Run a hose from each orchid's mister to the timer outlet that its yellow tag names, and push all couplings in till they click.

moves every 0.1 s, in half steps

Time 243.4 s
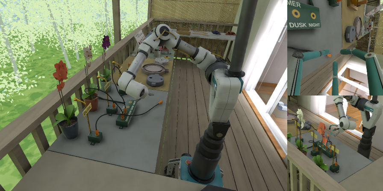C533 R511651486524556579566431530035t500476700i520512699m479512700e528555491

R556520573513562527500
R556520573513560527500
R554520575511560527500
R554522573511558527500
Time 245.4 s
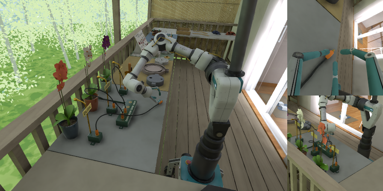C533 R535676512559561553581461456035t500476700i520512699m480512700e534574529

R510540495500502500500t500506500i496498500m505497500e493544507
R512542495i496498500e498550516
R510542497t500505499i495498499m505497499e497552514
R506540497t500501500i499499500m501499500
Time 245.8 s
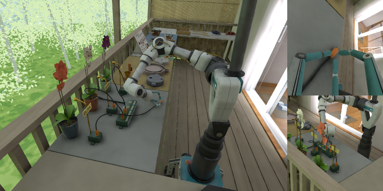C533 R536684512559561552580460455021t500483699i515509699m486509699e533581531

R504532498
R502526498t500503500i499499501m502499500
R502518498t500506500i496498500m504497500
R502512498t500506500m504497500
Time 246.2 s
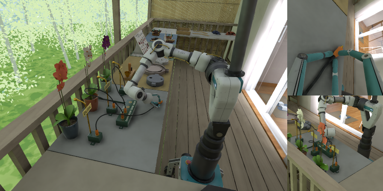C533 R536689512559561552580460455014t500488699i513508699m488507699e532586530

R502506498t500505500i495498500m504497500
R502506498t500505500i499500500m504497500
Rt500505500m504497500
Rt500499500i499499499m504497500
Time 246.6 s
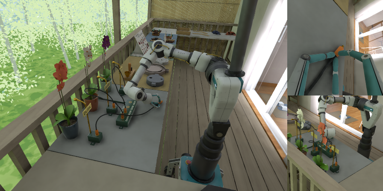C533 R536689512559561552580461455010t500493700i514509700m491507700e531586530

Rt500499500m504496500
Rt500506498i492494497m507494497
Rt500509498i490494497m509493496
R504500498
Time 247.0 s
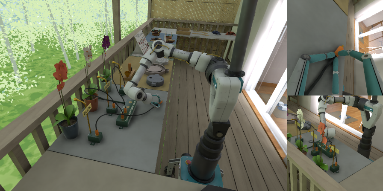C533 R536689512559561552580461455009t500493699i514508699m492506700e531586530

R504494498
R504488498t500507497
R504478500i491494497
R502468498t500508497m509492496
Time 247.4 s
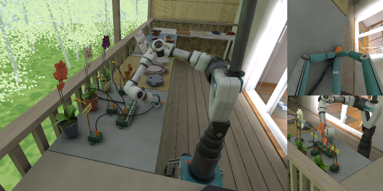C533 R536687512559561552580460455004t500494699i507505698m493506700e532585530

R502458498
R502452498
R502446498
R502446498
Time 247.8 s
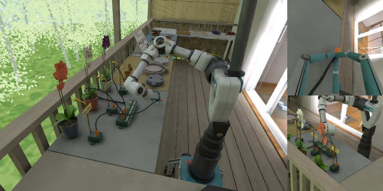C533 R536679512559562552580461455002t500494699i506503697m493506700e534580532

R500460498
R502478498
hold
hold
hold
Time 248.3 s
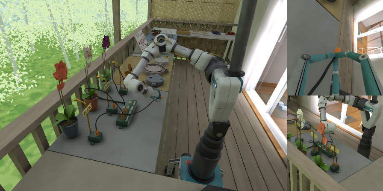C533 R536676512559562552580460455002t500494699i506503697m493506700e535577533

R496488496498502502500
R489476493495502507500
R479454490490504515500
R470436485484504522500
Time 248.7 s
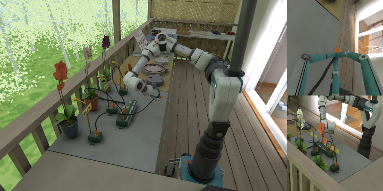C533 R534673511558565550581462456002t500494699i505503697m493506700e537575534

R458416482479504528500e553434541
R452406479473504531500e561434544
R445402478472506535500
R443408476470506535500
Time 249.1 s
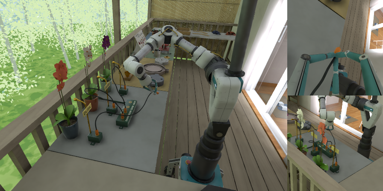C533 R525659507545581537586471458002t500494699i505503697m493506700e546563542

R435424475470506539500
R426444470468506540500
R418466466464508544500
R412482463463508546500
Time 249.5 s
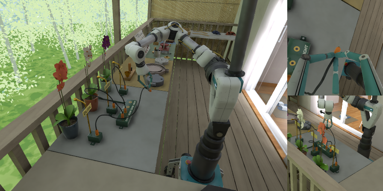C533 R511649501525595518590484459002t500494699i505503697m493507700e556560549

R408494463461508548500
R408500463463508548500e532530539
R412510465463508546500e532538541
R418520466464508544500e530546541
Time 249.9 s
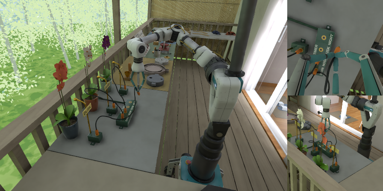C533 R493649494497600495590500456002t500494699i506503697m493507700e561564555

R431534471468506540500e526550537
R445544476473506533500e522552534
R462548482482504524500
R476542486488502515500
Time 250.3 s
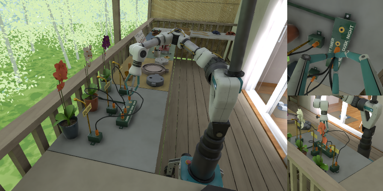C533 R481656488477595479587511452002t500494699i505503697m493507700e564572561

R489532491
R498522496
R502510498500500502500
R502504498
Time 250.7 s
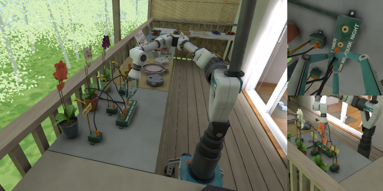C533 R479661488473593476587512452002t500494699i505503697m493507700e564575561

hold
hold
R502498498
hold
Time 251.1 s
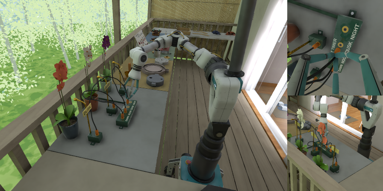C533 R479662487473593477587513452002t500494699i505503697m493507700e564576561

R504502500
R504512504
R507520505
R505522506
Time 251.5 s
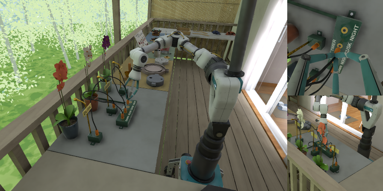C533 R479663488473593477587513452002t500494699i505503697m493507700e565576562

R502518502
R502512498
R501508494
R501506492
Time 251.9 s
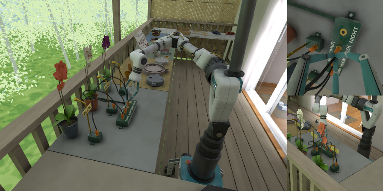C533 R479667488473593477587513452002t500494699i505503697m493507700e564578562

R499506492
R499508494504500496500
R500510496507500493500
R500510496509500489500
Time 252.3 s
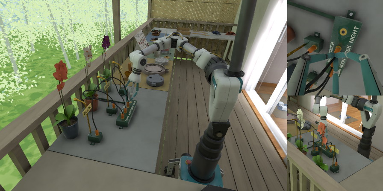C533 R479668488475594478587512452002t500494699i505503697m493507700e562578561

R500512496511500489500
R500514498509500489500
R502514498507500491500
hold
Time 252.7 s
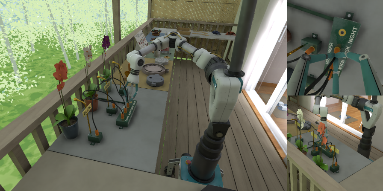C533 R479669488480596482588509453002t500494699i505503697m493507700e558577557

hold
R502510500
hold
hold
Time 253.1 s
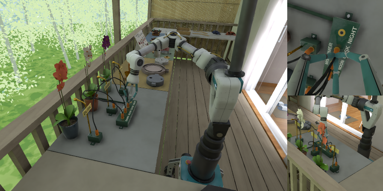C533 R479669488481597483588509453002t500494699i505503697m493507699e557576557

R502510500
R500514502
R500520502
R500524502
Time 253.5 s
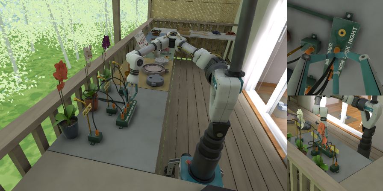C533 R479670488481597483588509452002t500494699i505503697m492507699e557577557

R502528502
R502528502
R504528502
R504534502
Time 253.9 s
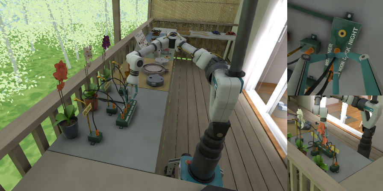C533 R479671488481597483587509452002t500494699i505504697m492507699e557578557

R504536502
R504536502504500498500
hold
R502524500
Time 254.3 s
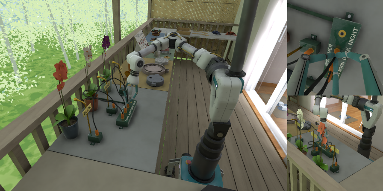C533 R479671488480596483587509452003t500494699i506504697m492507698e557578557

R502514500e496500496
R500504500e495494494
R502496498
R502492498500500502500
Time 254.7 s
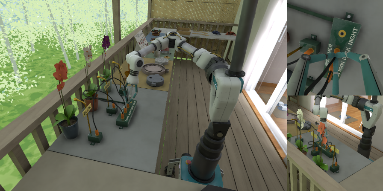C533 R479671488481597484588509453002t500494699i505503697m492507699e557577556

R502492500498500504500
hold
hold
hold
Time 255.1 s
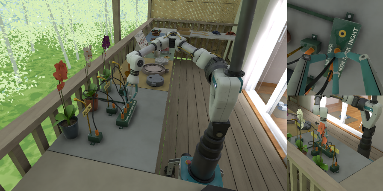C533 R479670488480596483587510453002t500494699i505503697m492507699e558576557

Rt500505498i499499500m508494497
Rt500496499i506503501m499498499
Rt500486500i513507502m491503500
Rt500483500i514508502m488505500
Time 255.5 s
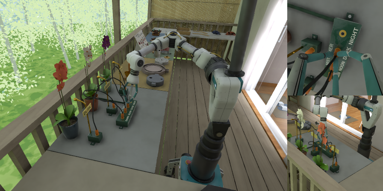C533 R479670488480596483587510452018t500485699i514508699m487508699e558576557

R502498498m488504500
Rm494503500
Rm499500500
Rm501500500
R504498498
R504494500
